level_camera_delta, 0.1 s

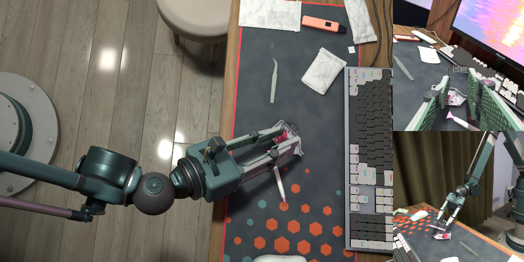R 185 842 143, 88 26 39, 46 -38 -80, 36. Camera 914, 0 98 19, 100 0 0

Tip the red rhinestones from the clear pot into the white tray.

R498494498477500519499
